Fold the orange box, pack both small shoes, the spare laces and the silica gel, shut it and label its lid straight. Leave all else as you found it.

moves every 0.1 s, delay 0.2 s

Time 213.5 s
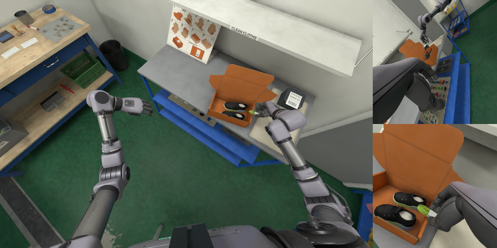C569 R598663336478597512525493597016t515528624i521559626m505559625r488559621l470555610e620629226 L441657328516598515402517496052t515487625i524420626m505420626r486420622l465420609e428637250 E492569

R440505533515457501500
R437506536516457501500
R439507536516458500500r500499500
R450522528514466500500
R466540518509477501500
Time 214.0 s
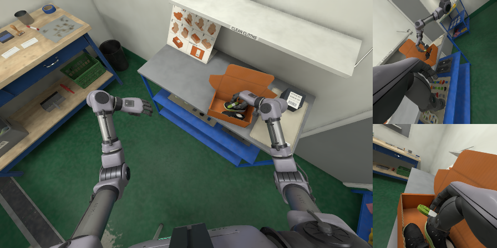C569 R567665352466593512447471579016t515528624i521559626m505559625r488559621l470555610e599638248 L441657328516598515402517496052t515487625i524420626m505420626r486420622l465420609e429637250 E492569

R483549508504488501500
R494545503
R500535500501500499500
R501525499
R501515500
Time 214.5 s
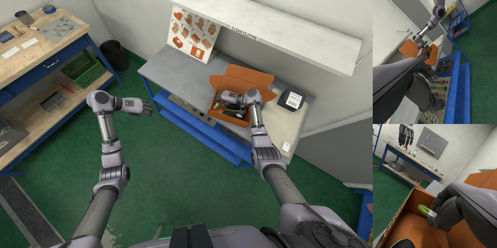C569 R550685361460591511422460549016t515528624i521559626m505559625r488559621l470555610e581635268 L441657328516598515402517496052t515487625i524420626m505420626r486420622l465420609e428637250 E492569

hold
hold
hold
Rt501510498i500494498m500497499
Rt500504499i500497499m500499499
R501499500t500499500i500501500m500501500r500501500
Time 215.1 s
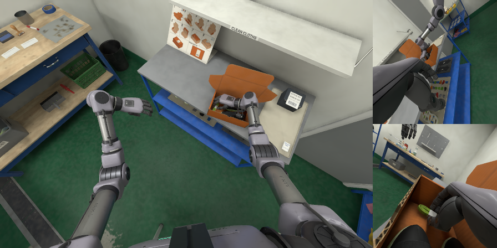C569 R551692361461591512422460549016t515528624i521559626m505559625r488559621l470555610e579634270 L441657328517598515402517496052t515487625i524420626m505420626r486420622l465420609e428637250 E492569

R502498499l500501500
R502491499i500501500m500501500
R501482500t500500499i500501500m500501500r500501500l500502500
R501470500t500498500i500502500m500502500r500503500l499503500
R503460499499501500500t500495500i501507500m500507500r499508500l499506500
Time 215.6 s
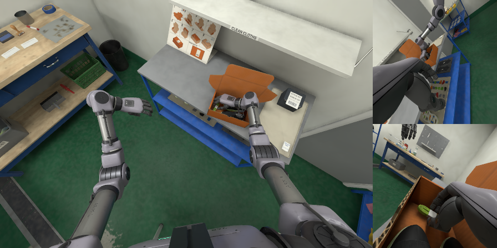C569 R551690360461591511422461549020t515526624i522560626m505560625r488560621l470555610e580635269 L441657328517598515402517496052t515487625i524420626m505420626r486420622l465420609e428637250 E492569

R514453493497508500500t500491500i501512499m500511500r499511500l498510500
R527454487494517500500t500490500i501513499m500513500r499511500l497515500
R542469476489529501500t500490500i501512500m500512500r499512500l497514500
R555484469485539501500t500492500i501510500m500510500r499511500l497513500
R559492466485543501500t500496500l498510500
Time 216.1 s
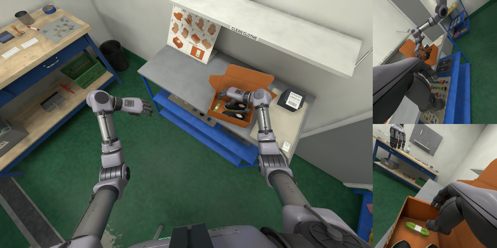C569 R558669358463592512429464560039t515518624i523572625m505571625r487571621l468566610e590637259 L441657328517597515402517496052t515487625i524420626m505420626r486420622l465420609e428637250 E492569

R560493467485544501500i500503500
R557496470487544501500t500501500
R555499473489546500500
R551501476491546498500
R551503478491547497500
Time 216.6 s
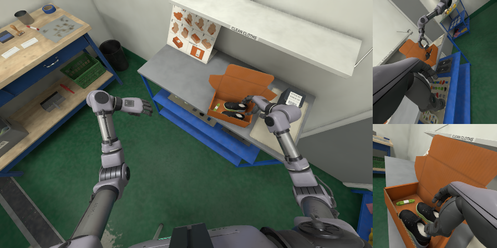C569 R589663341472595512496486599056t515511624i524581625m505581625r486581621l465581610e616631230 L441657328517597515402518496052t515487625i524420626m505420626r486420622l465420609e428637250 E492569

R551504479491546497500
R551504479491547497500
R551504478491547497500
R549505476492546497500
R549508467492547497500
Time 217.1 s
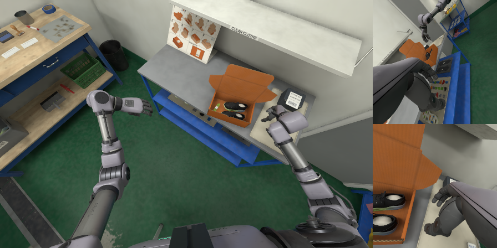C569 R616664329487598514573500568055t515512624i524581625m505581625r486581621l465581610e621627224 L441657328517597515402517496052t515487625i524420626m505420626r486420622l465420609e428637250 E492569

R547512458493546497500
R546515450494546497500
R542517449496543497500
R536519454496538497500
R530523461496531498500
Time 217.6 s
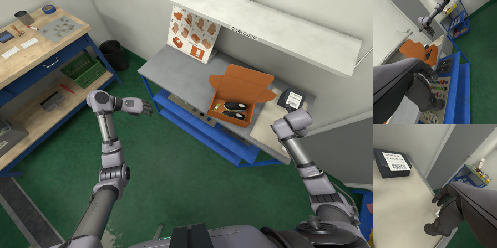C569 R644669307501600508598500481055t515512624i524581625m505581625r486581621l465581610e626622225 L441657328517597515402517496052t515487625i524420626m505420626r486420622l465420609e428637250 E492569

R518526477498518499500
R507525491499507500500
R500517497499502500500
hold
hold
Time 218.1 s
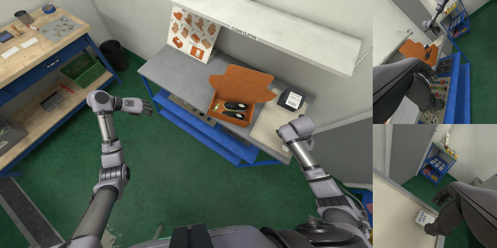C569 R655681293505600503584497446055t515512624i524581625m505581625r486582621l465581610e625624224 L441657328517598515402517496052t515487625i524420626m505420626r486420622l465420609e428637250 E492569

R501500500
R500503500
R500513500
R500523500
R499526500
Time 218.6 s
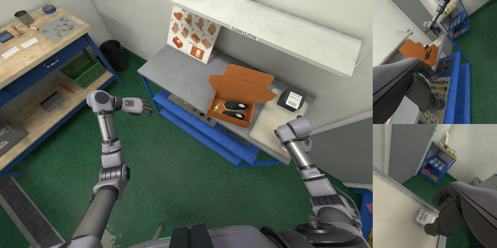C569 R655683293506600502584497445055t515512624i524581625m505581625r486582621l465581610e623626224 L441657328517598515402517496052t515487625i524420626m505420626r486420622l465420609e428637250 E492569

R499522500
R500512500
R500504500
hold
hold
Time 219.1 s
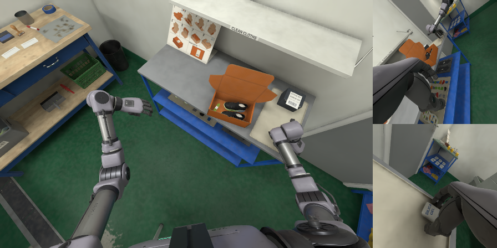C569 R655693293506600502584497445054t515512624i524581625m505581625r486582621l465581610e615633226 L441657328516598515402517496052t515487625i524420626m505420626r486420622l465420609e428637250 E492569

Rm500501500
hold
Rm500502500
R501500499
Rm500502501
hold
Rm500503501
hold
Rt500504500i500497500m500497500r500497500l500499500
Rt500505500i500495500m500495500r500495500l501497500
Rt500505500
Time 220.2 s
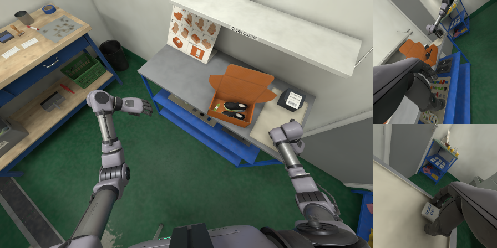C569 R655693293506600502584496445054t515512624i524581625m505580625r486582621l465581610e615633225 L441657328516598515402517496052t515487625i524420626m505420626r486420622l465420609e428637250 E492569

Rt500504500i500495500m500495500r500495500l501497500
Rt500504500i500495500m500495500r500495500l501497500
Rt500504500i500495500m500495500r500495500
Rt500504500i500495500m500495500r500495500l501497500
Rt500499500i499495500m500499500r500495500
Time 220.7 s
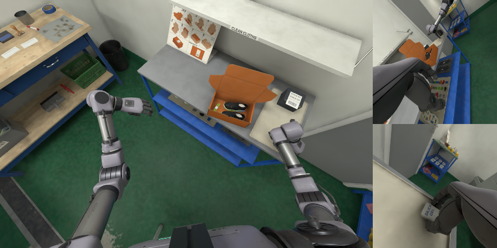C569 R655693293506600502584496445041t515518624i523574625m505573625r487575621l466577610e616633225 L441657328517598515402517496052t515487625i524420626m505420626r486420622l465420609e428637250 E492569

Rt500502500i500499500r501494500l501496500
Rt501508499i500498499m500499499l501493500
Rt501512498i500498499m500498499r500499500l502493499
Rt501511498i500497499
Ri500495499m500497499l501497500
